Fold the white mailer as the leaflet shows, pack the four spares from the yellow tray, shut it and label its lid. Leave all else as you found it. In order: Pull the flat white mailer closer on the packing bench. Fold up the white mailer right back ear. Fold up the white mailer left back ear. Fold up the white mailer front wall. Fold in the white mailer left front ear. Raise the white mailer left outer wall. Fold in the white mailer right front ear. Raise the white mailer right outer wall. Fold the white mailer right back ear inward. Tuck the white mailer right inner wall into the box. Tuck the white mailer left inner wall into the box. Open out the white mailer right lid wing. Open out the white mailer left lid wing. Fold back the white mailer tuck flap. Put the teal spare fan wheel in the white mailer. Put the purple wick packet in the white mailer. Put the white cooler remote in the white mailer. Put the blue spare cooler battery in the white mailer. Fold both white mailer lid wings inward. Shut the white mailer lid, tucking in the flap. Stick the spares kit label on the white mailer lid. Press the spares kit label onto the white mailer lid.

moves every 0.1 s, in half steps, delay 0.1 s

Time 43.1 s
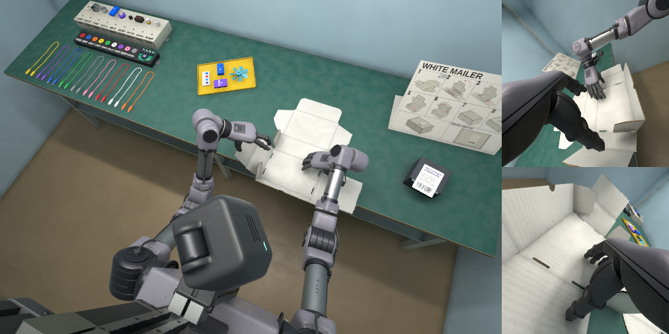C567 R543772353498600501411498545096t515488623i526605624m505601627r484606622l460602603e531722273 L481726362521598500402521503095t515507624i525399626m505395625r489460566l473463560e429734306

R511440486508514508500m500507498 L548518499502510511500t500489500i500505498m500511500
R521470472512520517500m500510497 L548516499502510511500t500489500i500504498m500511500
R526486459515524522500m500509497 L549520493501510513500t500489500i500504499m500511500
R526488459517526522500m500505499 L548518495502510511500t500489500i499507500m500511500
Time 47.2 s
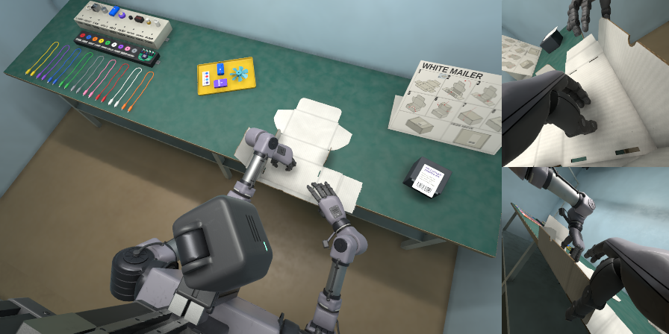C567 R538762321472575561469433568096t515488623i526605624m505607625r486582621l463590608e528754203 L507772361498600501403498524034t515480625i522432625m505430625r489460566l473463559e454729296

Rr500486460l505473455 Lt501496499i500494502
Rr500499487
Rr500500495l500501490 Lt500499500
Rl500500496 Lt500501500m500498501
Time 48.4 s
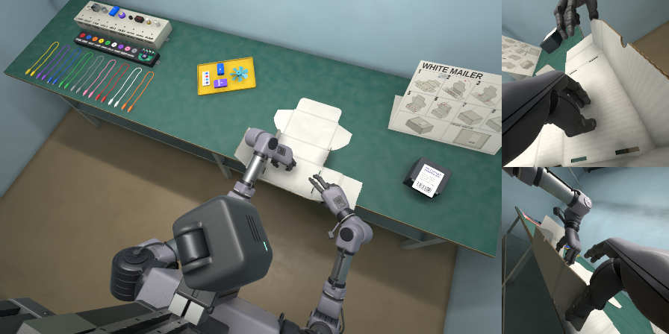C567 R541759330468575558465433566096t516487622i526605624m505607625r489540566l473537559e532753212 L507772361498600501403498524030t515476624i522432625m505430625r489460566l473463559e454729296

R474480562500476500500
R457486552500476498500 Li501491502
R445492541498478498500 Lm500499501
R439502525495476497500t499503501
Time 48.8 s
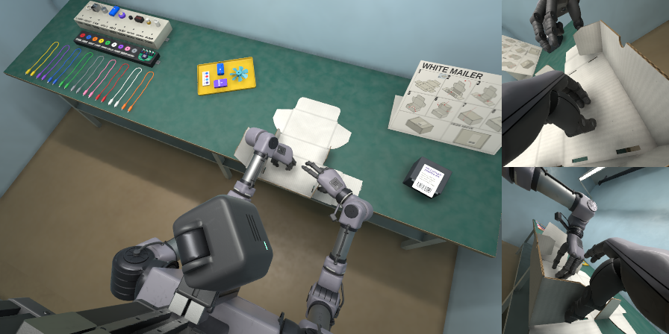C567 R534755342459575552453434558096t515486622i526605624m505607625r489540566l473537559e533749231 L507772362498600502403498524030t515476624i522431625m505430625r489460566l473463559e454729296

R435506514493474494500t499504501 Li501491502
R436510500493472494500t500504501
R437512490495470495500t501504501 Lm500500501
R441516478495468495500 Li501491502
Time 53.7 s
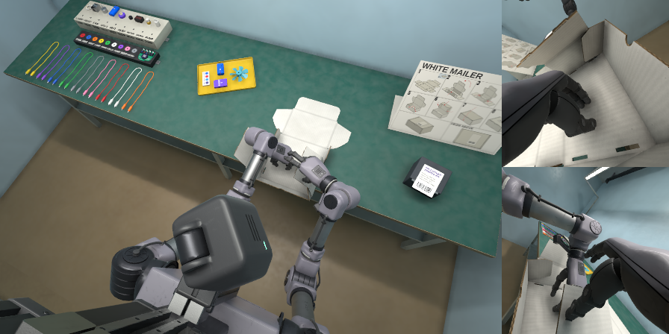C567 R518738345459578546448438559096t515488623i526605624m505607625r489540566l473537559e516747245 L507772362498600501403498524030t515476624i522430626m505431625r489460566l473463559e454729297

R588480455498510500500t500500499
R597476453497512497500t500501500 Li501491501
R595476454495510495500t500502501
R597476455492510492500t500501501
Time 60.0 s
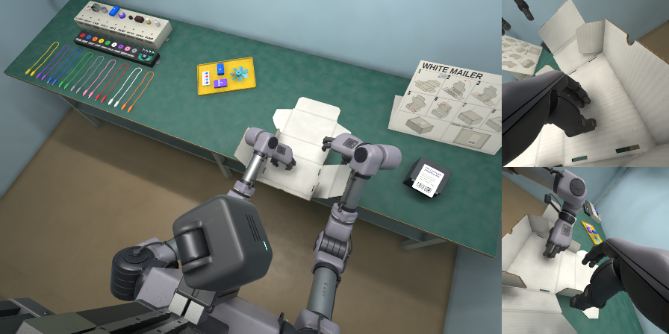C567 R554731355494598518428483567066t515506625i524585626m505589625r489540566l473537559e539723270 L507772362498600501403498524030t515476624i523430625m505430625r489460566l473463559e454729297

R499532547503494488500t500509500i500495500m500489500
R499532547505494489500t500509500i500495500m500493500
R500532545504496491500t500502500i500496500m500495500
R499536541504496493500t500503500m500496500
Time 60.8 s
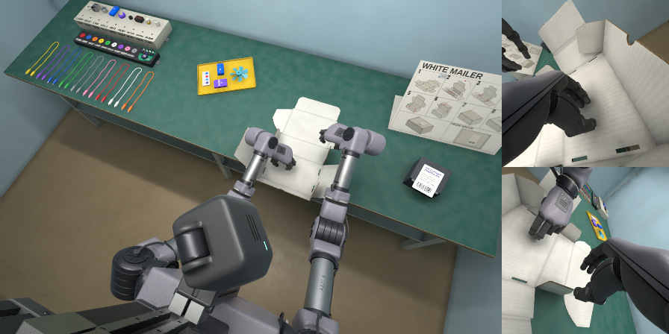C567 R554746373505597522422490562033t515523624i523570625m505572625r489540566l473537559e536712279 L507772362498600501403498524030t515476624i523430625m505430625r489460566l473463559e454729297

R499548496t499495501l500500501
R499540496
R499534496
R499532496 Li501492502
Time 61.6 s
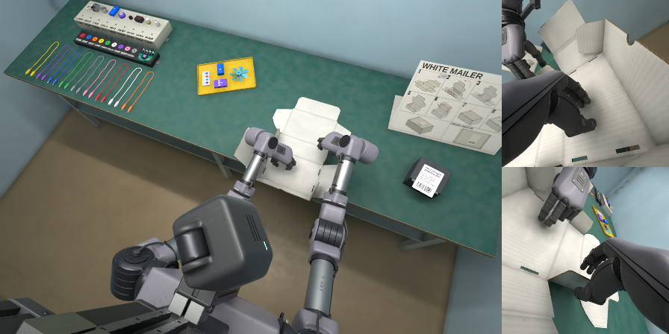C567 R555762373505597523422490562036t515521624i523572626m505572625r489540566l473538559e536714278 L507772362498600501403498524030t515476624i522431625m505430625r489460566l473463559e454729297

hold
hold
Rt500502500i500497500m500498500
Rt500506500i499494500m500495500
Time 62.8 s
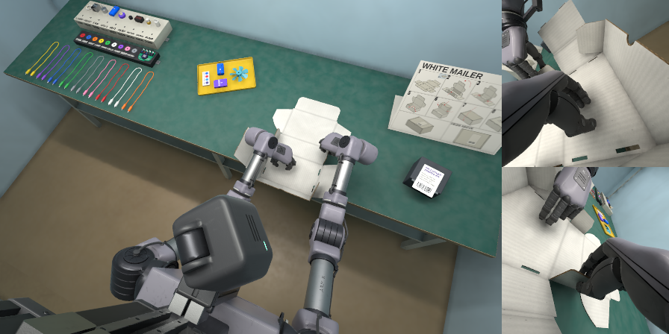C567 R555762373505597523422490562011t515532624i521556626m505560625r489540566l473538559e536714278 L507772362498600501403498524030t515476624i522431626m505430625r489460566l473463559e454729297

Rt500505500i500495500m500495500
Rt500505500m500495500
R498504498t500505500m500495500
Rt500504499i500497499m500498499r500500499
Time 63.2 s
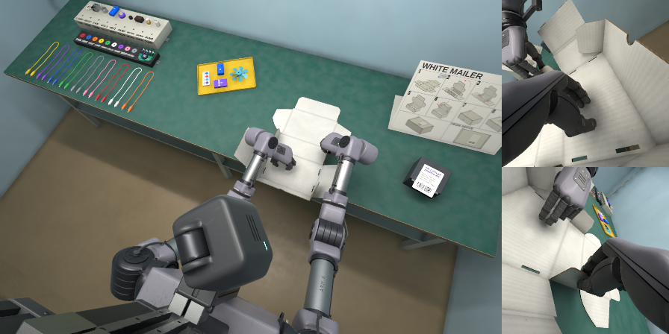C567 R555762373505597523422490562002t515536625i521552626m505555626r489540566l473538559e536714278 L507772362498600501403498524030t515476624i523430625m505430625r489460566l473463559e454729297

Rt501508497i500495498m500497497r500500497l500500498
Rt502513495i499494497m500495496
Rr500500497l500500497 Li501492503m500501501
Rt502513496i499493498m500493498r500500497
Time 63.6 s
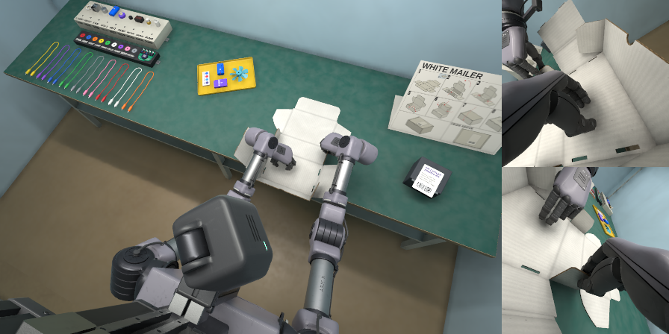C567 R555762373505597523422490562000t515538624i521550625m505554625r489540564l473538558e536714278 L507772362498600501403498524030t515476624i523430625m505430625r489460566l473463559e454729297

Rr500500497l500500498
Rm500493497r500500497l500500498
hold
Rt502514495i500495498r500501497l500501498
hold
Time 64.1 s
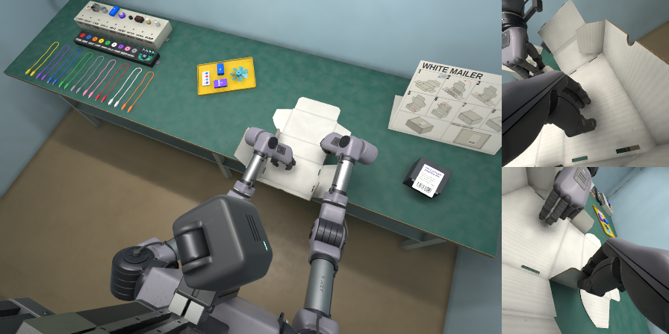C567 R555762373505597523422490562000t515537625i521549625m505553625r489540560l473538555e536714278 L507772362498600501403498524030t515476624i522431626m505431626r489460566l473463559e454729297

Rm500495497r500501498l500501498 Li501491501
hold
R499502496r500501498l500501498 Lm500500499
Li501491502m500499500
hold
Li501491502
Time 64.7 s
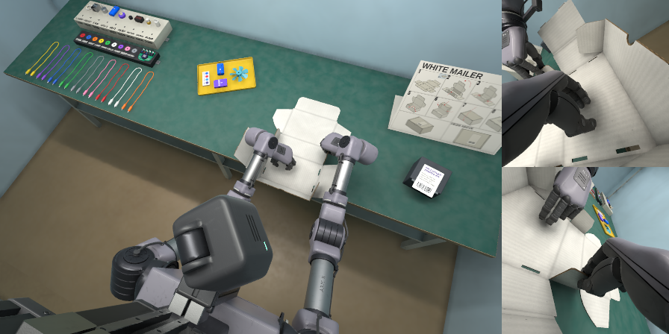C567 R555762373505597523422490562000t514537624i521548625m505553625r488542556l472540551e536714278 L507772362498600501403498524030t515476624i522431625m505431625r489460566l473463559e454729297

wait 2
R490490479498496500500
R480480461498490498500
R472480451498486498500
R473488449497486497500
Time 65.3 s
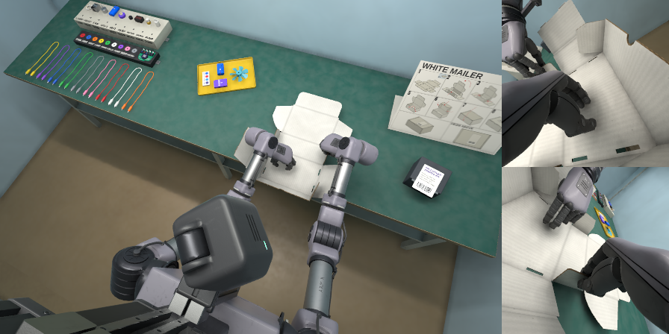C567 R553760369505597523420491559000t514537624i521549625m505553624r488542556l472540551e534718276 L507772362498600501403498524030t515476624i523430625m505431625r489460566l473463559e454729297

R472494444496484499500
R470502444496484499500t505514495m500497499r500501500
R469512446496482499500
R468522450498482502500
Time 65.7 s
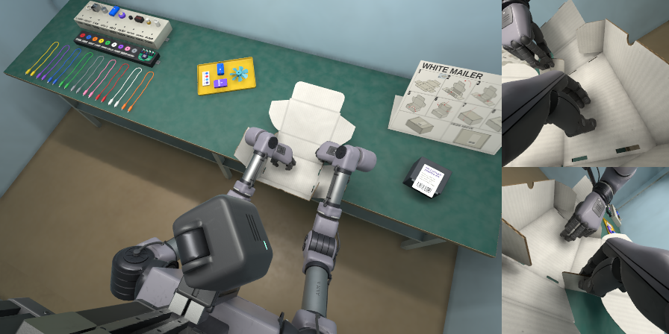C567 R548758359505597522414493550000t512537624i521549625m505552624r488542556l472540551e531726270 L507772362498600501403498524030t515476624i522431625m505431625r489460566l473463559e454729297

R471532454498482502500t506515495m500499500
R476540462498484502500
R482542471
R488540481
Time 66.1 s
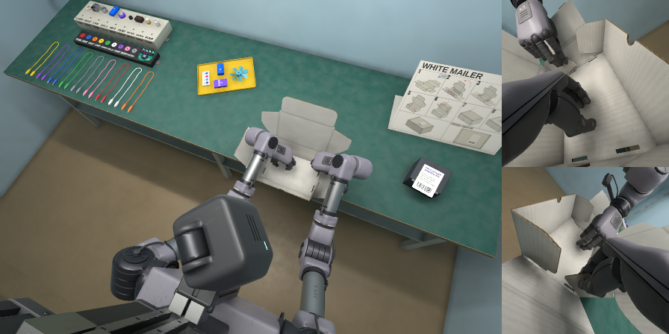C567 R544763351503597523408494540000t513537624i521550625m505551624r488543556l472540551e528732265 L507772362498600501403498524030t515476624i522431625m505431625r489460566l473463559e454729297

R492528490498498502500t505515495i499492497
hold
hold
L502518492500496502500
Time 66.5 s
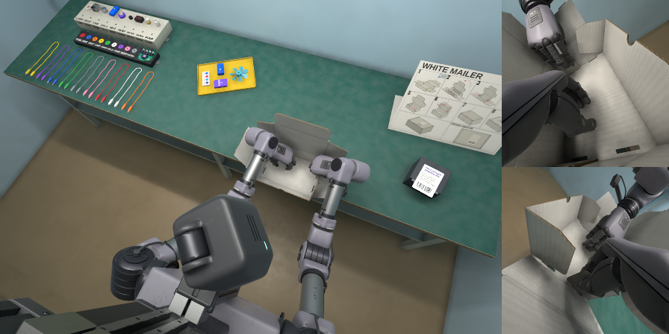C567 R543766350503597523408494538000t515537624i521550625m505551624r488543556l472540551e527733263 L507772362498600501403498524030t515476624i522431625m505431625r489460566l473463559e454729297

Ri499493497m500497498 L510500490498496498500
L508462492497498495500
L497422493495502493500
L474398496491508486500i500505499
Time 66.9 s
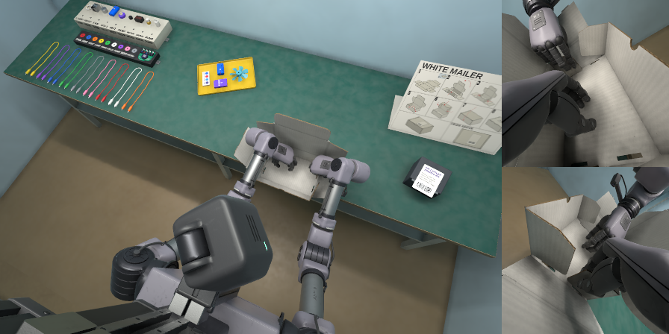C567 R543766350503597523408494538000t515537624i521550625m505550623r488543556l472540551e527734264 L508770361501600499403501523034t515476624i523423627m505430625r489460566l473463559e454729297

L452404493483514478500i499508499
L436422493477518474500i499507499
L427446496474520478500i500504499
L421472494472522479500
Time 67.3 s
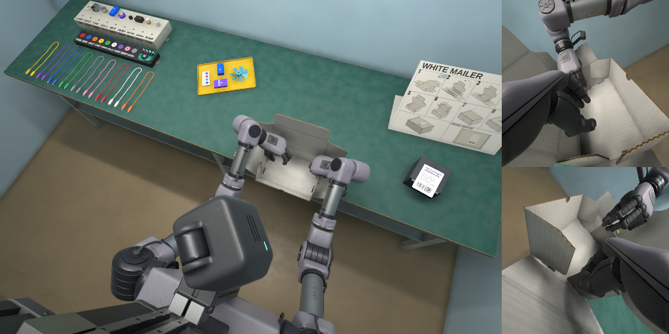C567 R542766350503597522408494538000t515537624i521550625m505550623r488543556l472540551e527733264 L501750360514598489406517530031t515476624i523429626m505430625r489460566l473463559e446729303

L419492496473520482500
Rt503515495m500499500 L437518498481514492500
L460538497493510503500
L483558494503504513500
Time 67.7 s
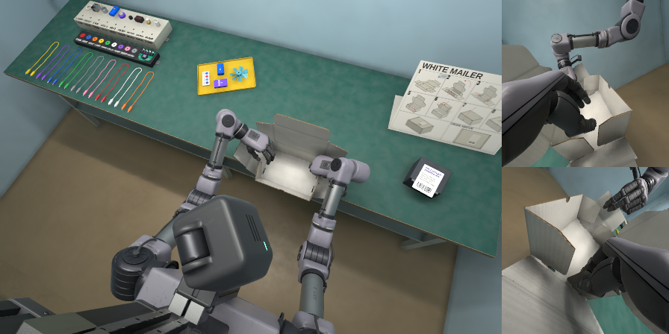C567 R542766350503597522408494538000t515536624i521550625m505550623r488543556l472540551e527733264 L486747359522593471413533538030t515476624i522431625m505430625r489460566l473463559e431729311

L495566495511500517500
L499546496509500512500
hold
hold
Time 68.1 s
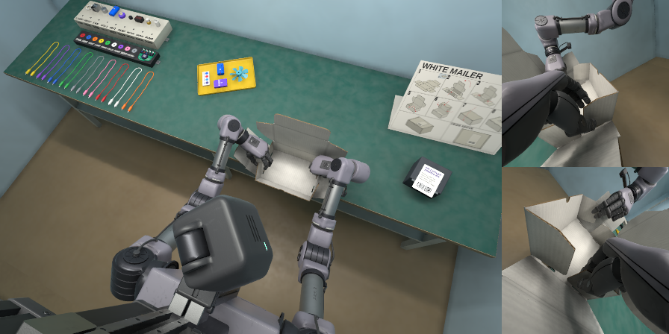C567 R542766350503597522408494538000t515537624i521550625m505550624r488543556l472540551e527733264 L485759358514596475412523540030t515476624i522431625m505430625r489460566l473463559e433731308

L498500498
hold
L498502498
Lt500498500i500503500m500504500
Lt500496500i500505500m500505500
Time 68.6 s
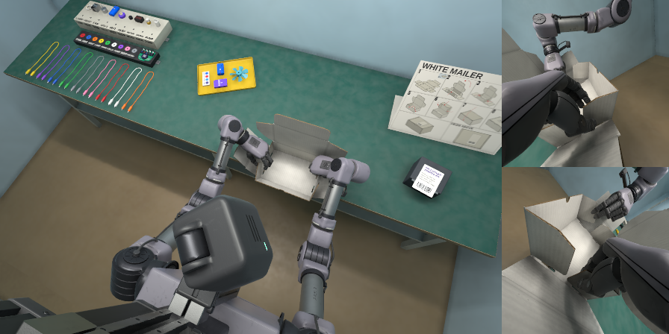C567 R542766350503597522408494538000t515537624i521550625m505550623r488543556l472540551e527733264 L484759358513596475411523541030t515476624i522431625m505430625r489460566l473463559e433731308

Lm500505500
Lt500496500i500505500m500505500
Lt500497500i500505500m500505500
Lt500497500i500505500m500506500
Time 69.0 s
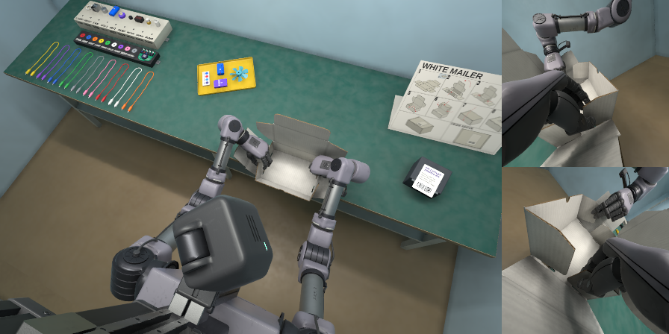C567 R542766350503597522408494538000t515537624i521550625m505550623r488543556l472540551e527733264 L484759358513596475411523541021t515472624i522436625m505436626r489460566l473463559e433731308

Lt500496500i500505500m500506500
Lt500496500i500505500m500506500
Lt500496500i500505500m500506500
Lt500496500i499505500m500506500
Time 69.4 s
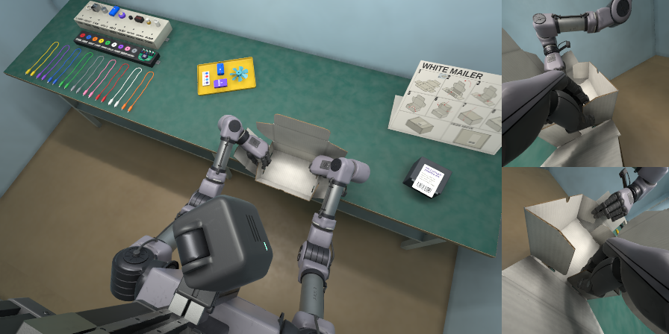C567 R542766350503597522408494538000t515537624i521550625m505550623r488543556l472540551e527733264 L484759358513596475411523541010t515468624i521442625m505443626r489460566l473463559e433731308

Lt500496500i499505500
Lt500495500i500504500
Lt500495500
Lt500497499i500503499m500502499r500500499
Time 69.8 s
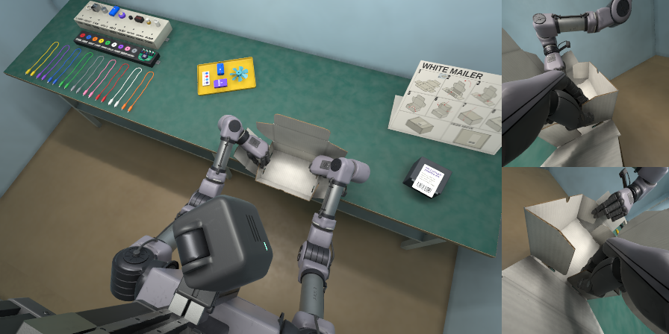C567 R542766350503597522408494538000t515537624i521550625m505550623r488543556l472540551e527733264 L484759358513596475411523541001t515464625i521447626m505449626r489460566l473463559e433731308

Lt501494498i500505498m500505498r500500497l500500498
hold
Lt501492497i500506498m500505498r500500497l500500497
Lr500500497
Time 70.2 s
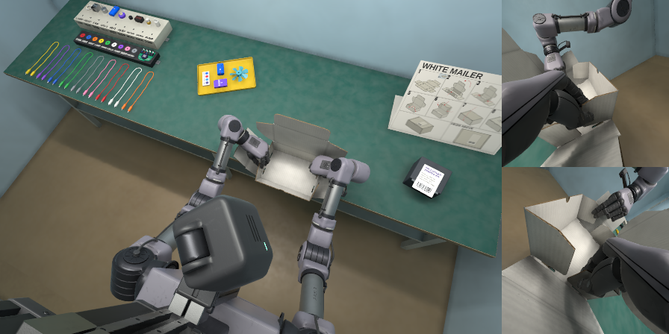C567 R542766350503597522408494538000t515537624i521550625m505550623r488543556l472540551e527733264 L484759358513596475411523541000t515464625i521448626m505450625r489460564l473462558e433731308

Lr500500497l500500498
Lr500500497l500500498
hold
Lm500503499r500499498l500499498
hold
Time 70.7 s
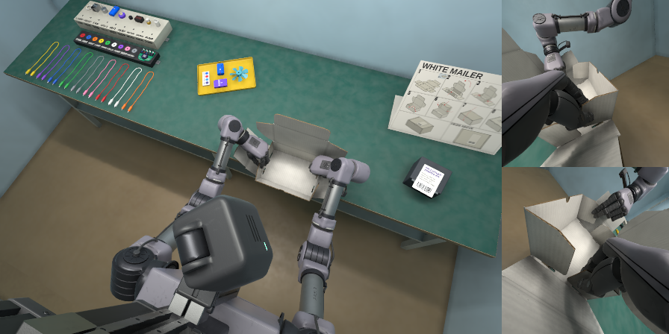C567 R542766350503597522408494538000t515537624i521550625m505550623r488543556l472540551e527733264 L484759358513596475411523541000t515464624i521449626m505451626r488459559l473462554e433731308

hold
Lr500499499l500499499
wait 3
R497512495 L503506503500500502500
R497508495 L510512510
R497504495i500494498m500498499 L515516514500500502500
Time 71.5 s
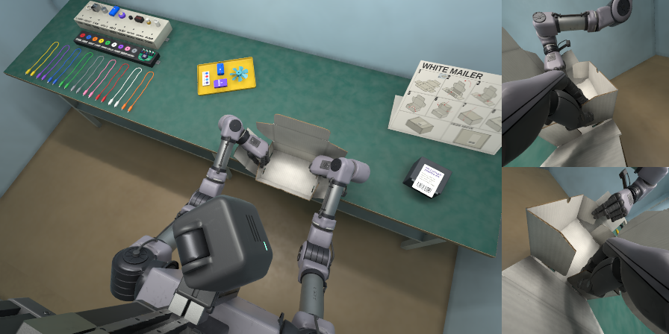C567 R542766350503597522408494538000t515537624i521550625m505550624r488543556l472540551e527733264 L485759359513596475411522541000t515464624i521449626m505451626r488458558l472461553e434730308

R497502495 L515518514502498502500
L517520514
L517522514
L512522511t500492498i500504499m500505497
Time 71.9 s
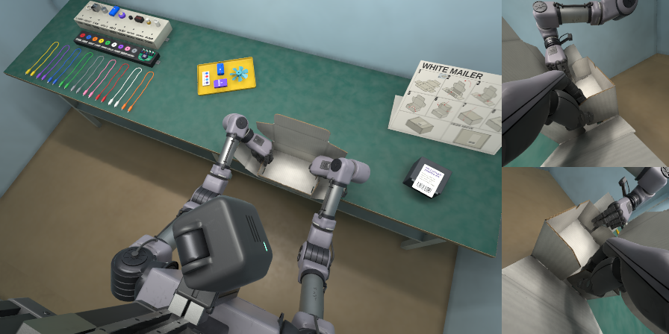C567 R542766349502598522408494538000t515537624i521551626m505550624r488543556l472540551e527733264 L489763362512596476411521540000t515463624i521449625m505450627r488458558l472461553e437726311

L505522505
L502520500
L499522496m500507496
L499522496498500502500
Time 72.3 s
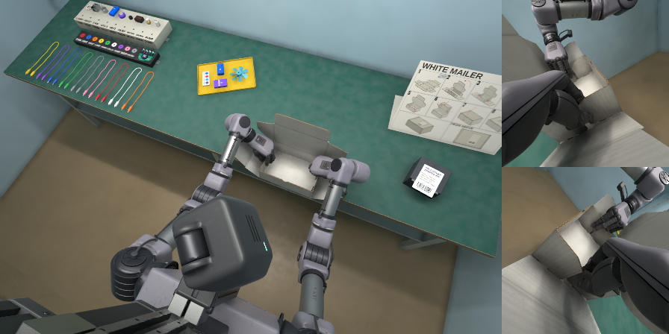C567 R542766349502598522408493538000t516537624i521551626m505550624r488543556l472540551e527733264 L490765364512597477411521541000t515463624i521449626m505449627r488458558l472461552e438724312

L497520495
Rt502514495i499492497
hold
Rt501510497i500494498
Rt500504499i500498499m500499499
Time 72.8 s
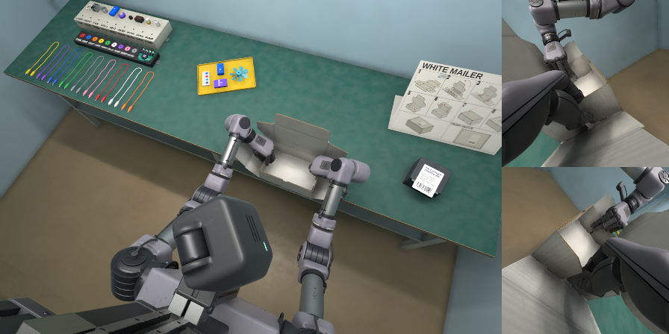C567 R542766349502598522408493538000t515536624i521551626m505550623r488543556l472540551e527733264 L490766364513597479411521541000t515463624i521449626m505449627r488458557l472461551e438725311

Rt500499500i500501500m500501500
hold
Ri500502500m500502500
Rt500500499i500505501
Rt501498499i501506501m500503500
Rt500494500i501512500m500508501r500499503l500499502
Rt500490500i502519497m500512501r500499505l500499504
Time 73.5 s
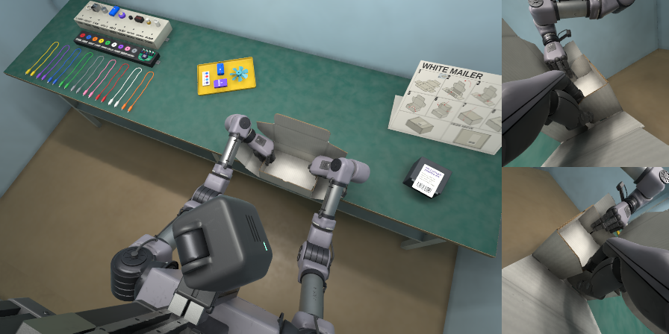C567 R542766349502598522408493538004t516533624i521552626m505553623r488543556l472540551e527733264 L490766364513597479411521541000t515463624i521449626m505449627r488458557l472461551e438725311

Rt500489500i502517498m500514501r500499505l500499504
Rt500489500i501513499m500513501r500499506l500499505
Rt500489500i501509501m500512501l500499504
Rt500489501i501509501m500511501r500498504l500499503
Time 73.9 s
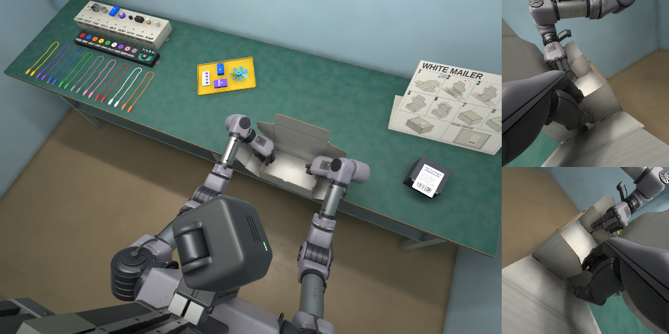C567 R542766349502598522408493538035t515521624i523572625m505570625r489541562l473538557e527733264 L490766364513597479411521541000t515463624i521449626m505449627r488458557l472461551e438725311

Rt500492500i501508500m500509500r500499505
Rt500496500i500505500l500500501
Rr500500505
hold
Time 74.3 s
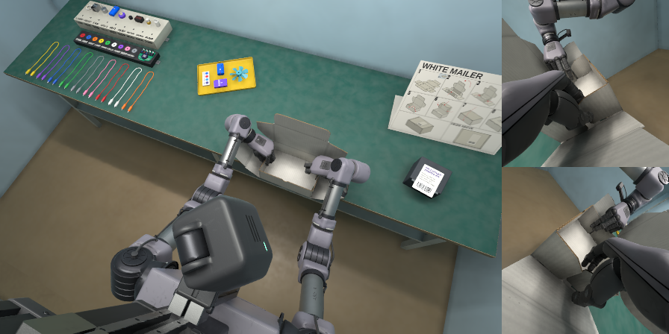C567 R542765349502597522408493538054t515512624i524580625m505580625r489539565l473538559e527733263 L490766364513597479411521541000t515463624i521449626m505449627r488458557l472461551e438725311

hold
R498498498r500501504
R500460498
R502418498497500503500t500501500
R512398491495504511500t500502500r500500499
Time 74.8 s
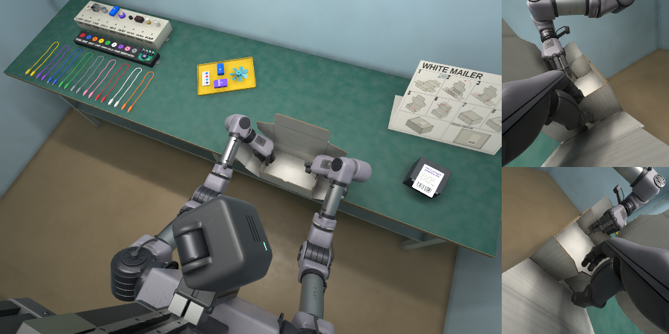C567 R542760349502598522408493538054t515511624i524580625m505580625r489540569l473538559e527733264 L490766364513597479411521541000t515463624i521449626m505449627r488458557l472461551e438725311

R523406479491508521500r500500497
R534424467488512526500
R544430459489514530500
R554448451493514529500
